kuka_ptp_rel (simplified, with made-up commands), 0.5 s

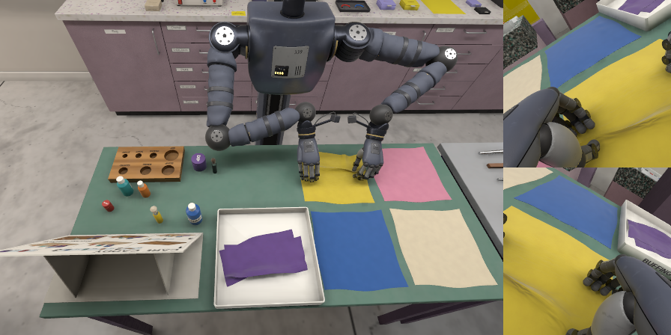R joints 52 9 -85 117 13 -102 99, 403 88 16, 6 19 -98, 100 -7 4, 62, tips 15 7 124, 21 83 125, 4 84 125, -13 84 121, -27 86 109. L joints 65 81 -95 135 28 -46 78, 415 249 15, 4 -19 -98, -100 7 -6, 16, tips 16 -34 123, 21 -64 124, 4 -66 125, -13 -65 121, -28 -65 109. Torso joints 682. Base. Camera 978 -198 826, -59 6 -80, 6 100 3

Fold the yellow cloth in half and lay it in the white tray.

R: PTP_REL {A1 0.07, A2 -0.18, A3 0.58, A4 0.17, A5 0.82, A6 -0.58, A7 -0.29}
R: GRIP(72.1)
R: SET_thumb({thumb_x -0.4, thumb_y -2.5, thumb_z 0.2})
R: SET_index({index_x 0.0, index_y 3.8, index_z 0.0})
R: SET_middle({middle_x 0.0, middle_y 4.5, middle_z 0.1})
R: SET_ring({ring_x 0.0, ring_y 5.5, ring_z -0.2})
R: SET_little({little_x -0.3, little_y 5.0, little_z 0.1})
L: PTP_REL {A1 0.93, A2 -0.11, A3 0.52, A4 -0.11, A5 2.60, A6 -0.51, A7 -1.44}
L: GRIP(42.5)
L: SET_thumb({thumb_x -1.3, thumb_y 20.2, thumb_z 2.2})
L: SET_index({index_x 0.0, index_y -15.9, index_z 2.1})
L: SET_middle({middle_x 0.0, middle_y -14.0, middle_z 1.0})
L: SET_ring({ring_x 0.0, ring_y -15.9, ring_z 0.4})
L: SET_little({little_x -0.2, little_y -13.8, little_z 0.3})
